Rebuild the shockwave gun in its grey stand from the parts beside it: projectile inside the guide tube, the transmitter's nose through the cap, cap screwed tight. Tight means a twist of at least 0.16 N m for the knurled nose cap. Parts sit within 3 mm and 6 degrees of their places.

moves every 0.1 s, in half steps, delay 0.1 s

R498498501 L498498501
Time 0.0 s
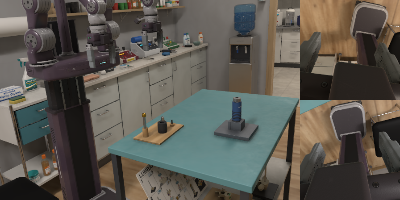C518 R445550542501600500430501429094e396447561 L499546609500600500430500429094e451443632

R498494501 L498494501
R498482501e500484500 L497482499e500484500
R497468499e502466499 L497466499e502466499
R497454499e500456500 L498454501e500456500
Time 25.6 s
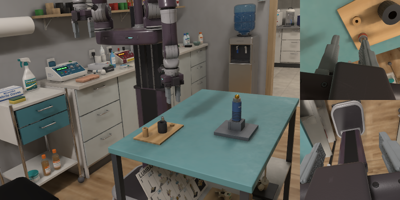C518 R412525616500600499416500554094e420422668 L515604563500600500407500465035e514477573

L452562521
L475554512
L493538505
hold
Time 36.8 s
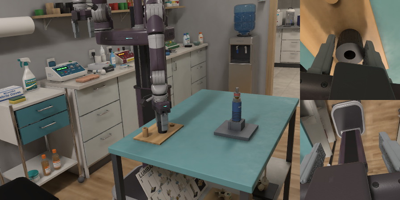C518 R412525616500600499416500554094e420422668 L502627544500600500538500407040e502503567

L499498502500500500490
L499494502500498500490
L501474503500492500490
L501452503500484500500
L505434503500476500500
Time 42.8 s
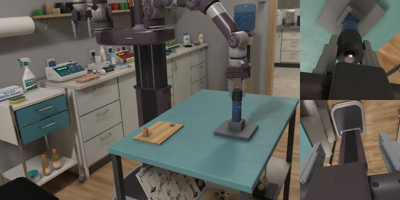C518 R412525616500600499416500554094e420422668 L583592535500600500594500466040e551492579

L498500504500610500500
L498500504499610502500
L497500505499610502500
L495500504502610501500
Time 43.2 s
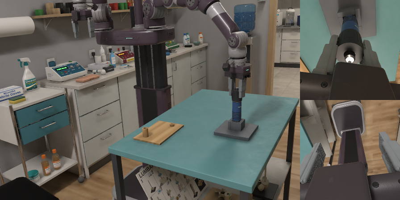C518 R412525616500600499416500554094e420422668 L583592535501600500538499408040e551491580

L495500504502610501500
L497500505501610503500
L497500505501610503500
L497498505502610501500
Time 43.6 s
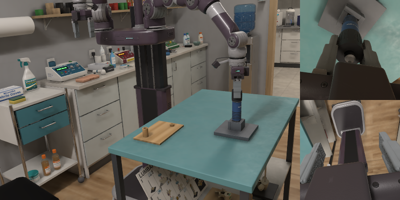C518 R412525616500600499416500554094e420422668 L583592535501600499467499406040e550491580

L497498505502610501500
L497498505502610501500
L497498505502610501500
L499498506502612501500
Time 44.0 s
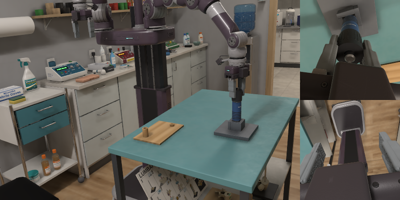C518 R412525616500600499416500554094e420422668 L583592535501600499408500461040e550490580

L499498506502612501500
L500498504502610501500
L498498504503610499500
L498498504503610499500
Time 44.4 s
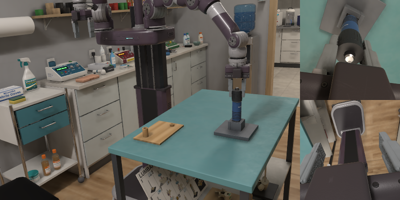C518 R412525616500600499416500554094e420422668 L583592535500600499415500552040e551491580

L500498504502610501500
L500498504502610501500
L500498504501610498500
L498498504501610498500
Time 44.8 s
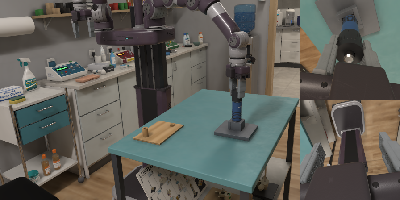C518 R412525616500600499416500554094e420422668 L583592535499600499471500596040e551492580

L498498504501610498500
L498498504500610500500
L500498504500602500500
L499498502500564500500
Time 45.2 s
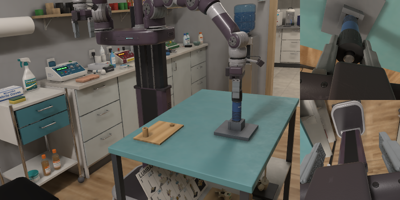C518 R412525616500600499416500554094e420422668 L583592535500600500551501586040e551492580

hold
L498498504500504500500
hold
hold
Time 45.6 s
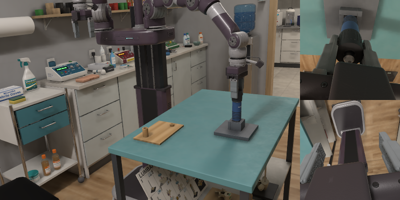C518 R412525616500600499416500554094e420422668 L583592535500600500566500575040e551492580

L498498504500500500514
hold
hold
hold
L501496503500492500500
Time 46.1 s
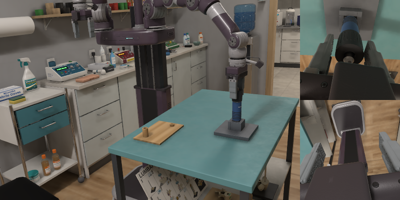C518 R412525616500600499416500554094e420422668 L583592535500600500566500575054e551492580

L501496503501454498500
L499498502501412498500
L499498502500392500500
L499496502500390500500
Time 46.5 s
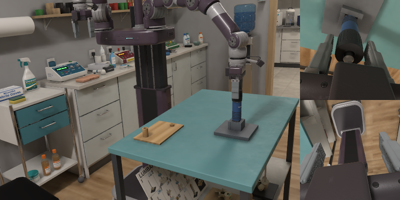C518 R412525616500600499416500554094e420422668 L583592535500600500537500593054e551492580

L499496502498390499500
L498498504498390499500
L498498504500390500500
L498496504500390500500
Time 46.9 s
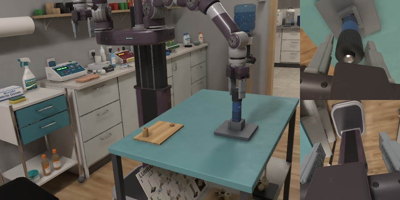C518 R412525616500600499416500554094e420422668 L583592535500600499456500590054e551492580

L499496502500390500500
L499498502500390500500
L498498504500390500500
L500496504500390500500
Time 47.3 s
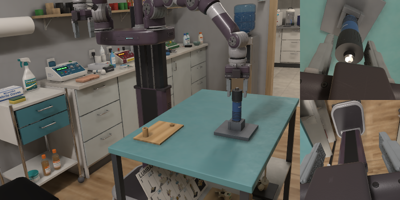C518 R412525616500600499416500554094e420422668 L583592535500600500404500528054e551492580

L501496503500390500500
L499498502500390500500
L498498504500390500500
Re501498498 L498498504500390500500e503496495
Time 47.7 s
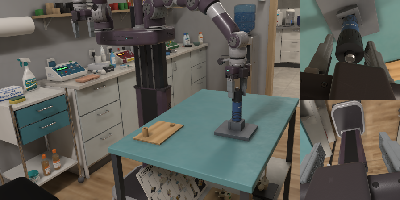C518 R412525616500600499416500554094e420422668 L583592535500600500415500447054e551492580

L499496502500390500500
L498498504500390500500
L498498504499390497500
L498498504499390497500
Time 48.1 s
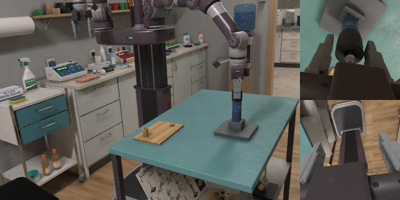C518 R412525616500600499416500554094e420422668 L583592535500600500482500402054e551491579

L499496502500390500500
L499496502500390500500
L500498504498390499500
L498498504498390499500
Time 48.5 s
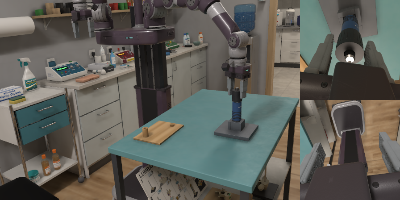C518 R412525616500600499416500554094e420422668 L583592535500600501561500421054e551491579

L499496502500390500500
L499496502500390500500
L498498504501390498500
L498498504501398498500
